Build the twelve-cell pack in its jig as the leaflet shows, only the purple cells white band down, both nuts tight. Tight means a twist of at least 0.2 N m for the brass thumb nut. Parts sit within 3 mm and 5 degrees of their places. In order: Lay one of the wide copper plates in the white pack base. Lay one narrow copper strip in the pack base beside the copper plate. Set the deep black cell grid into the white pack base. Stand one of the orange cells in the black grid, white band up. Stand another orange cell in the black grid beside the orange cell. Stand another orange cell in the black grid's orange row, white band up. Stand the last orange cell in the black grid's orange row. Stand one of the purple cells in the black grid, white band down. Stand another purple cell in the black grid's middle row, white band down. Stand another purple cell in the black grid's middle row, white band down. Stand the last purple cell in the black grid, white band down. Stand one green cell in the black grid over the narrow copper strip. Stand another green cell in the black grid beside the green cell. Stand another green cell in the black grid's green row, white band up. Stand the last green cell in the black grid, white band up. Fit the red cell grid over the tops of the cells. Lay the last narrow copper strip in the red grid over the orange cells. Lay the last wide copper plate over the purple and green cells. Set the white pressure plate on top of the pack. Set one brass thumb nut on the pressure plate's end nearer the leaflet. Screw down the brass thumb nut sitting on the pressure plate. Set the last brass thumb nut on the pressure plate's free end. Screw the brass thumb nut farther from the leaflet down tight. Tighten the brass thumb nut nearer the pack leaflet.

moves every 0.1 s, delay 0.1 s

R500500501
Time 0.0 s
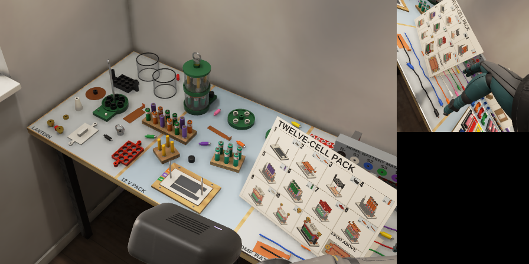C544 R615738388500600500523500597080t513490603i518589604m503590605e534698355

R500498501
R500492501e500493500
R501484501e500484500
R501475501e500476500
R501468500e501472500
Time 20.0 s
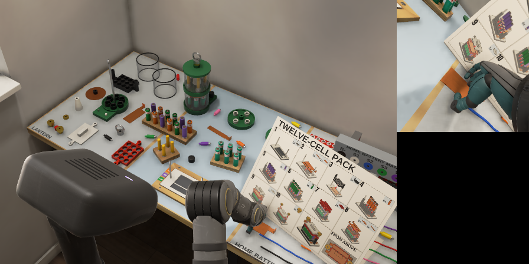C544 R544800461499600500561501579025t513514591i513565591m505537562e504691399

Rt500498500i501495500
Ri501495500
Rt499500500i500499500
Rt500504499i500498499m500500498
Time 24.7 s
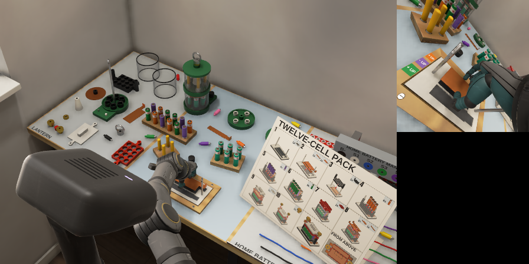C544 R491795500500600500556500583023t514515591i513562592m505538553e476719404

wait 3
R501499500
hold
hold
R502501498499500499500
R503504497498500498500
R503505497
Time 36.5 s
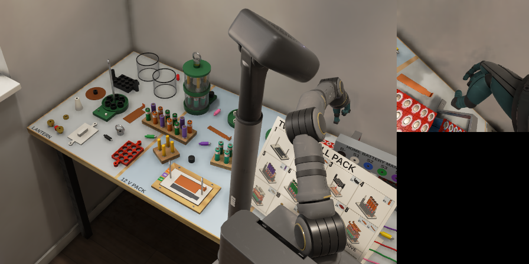C544 R623766544515598487565500576018t514518590i514561591m505536562e567696461

hold
R501501499
hold
hold
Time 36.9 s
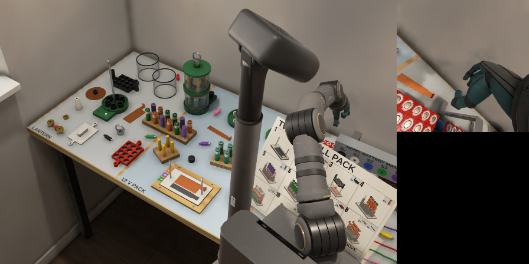C544 R623768545515598487565500576018t514518590i514561591m505536562e567697462

hold
Re507496498
Re513493497
Re518491495
Re520491495
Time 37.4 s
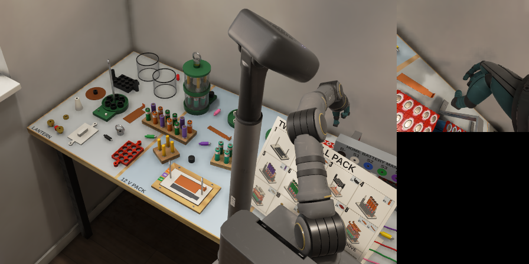C544 R623768545515598487565500576018t514518590i514561591m505536562e570696462

R501499500e518493495
Re512496497
hold
hold
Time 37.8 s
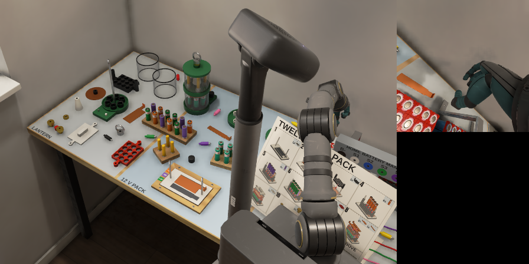C544 R623768545515598487565500576018t514518590i514561591m505536562e574694461

hold
hold
R502510498501502501500
R502522497503503503500
R503533497504505504500
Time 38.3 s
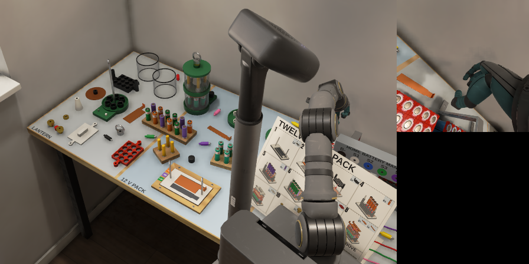C544 R623769545515598488565500576018t514518590i514561591m505536562e574695461

R503538497504505505500
R502539498504505504500
R501539498
R501535499
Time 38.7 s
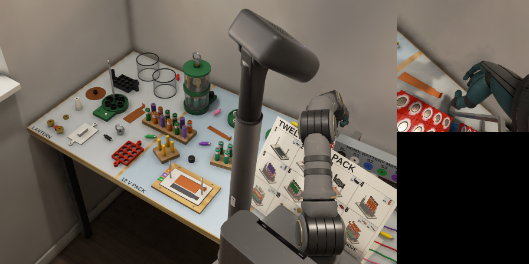C544 R624779544510599491569500573018t514518590i514561591m505536562e575698463

R501529499
R501519499
hold
hold
